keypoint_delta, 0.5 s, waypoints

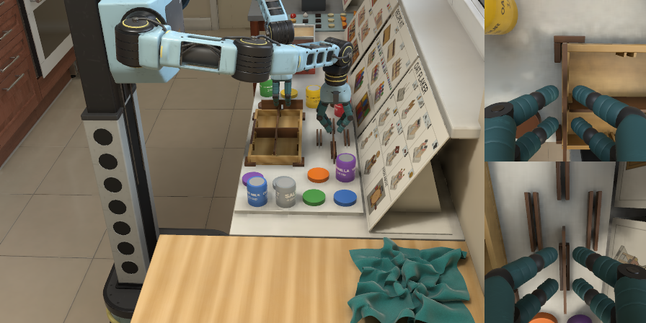R 217 831 1471, 0 100 0, 99 0 -10, 13, tips 19 -15 131, 19 15 131, -19 15 131, -19 -15 131. L 80 841 1660, 0 100 0, -10 0 -100, 13, tips 19 15 131, 19 -14 131, -19 -15 131, -19 14 130. Base. Camera 1673, -3 54 84, 100 5 0

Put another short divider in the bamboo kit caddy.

R500500500495500501504500500t500500500i500499500m500499500r500500500 L500502500501501513498501488t500492500i500508500m500508500r500493500 B500500500
